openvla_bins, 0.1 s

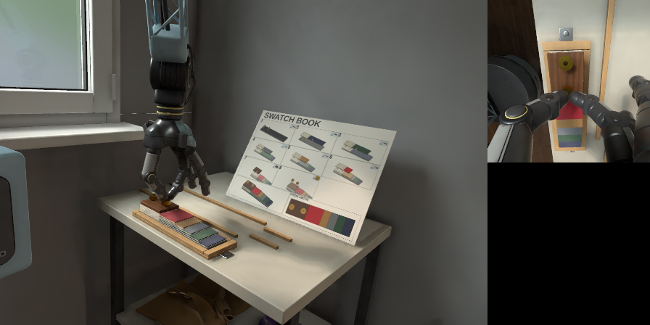R -185 69 818, -9 97 24, 72 -11 69, 0, tips 0 -12 176, 30 96 176, 0 11 178, -30 94 176. Camera 1158, 9 -97 -24

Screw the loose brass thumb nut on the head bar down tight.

128 128 128 124 170 138 0 128 128 128 128 128 128 128 128 128 128 128 128
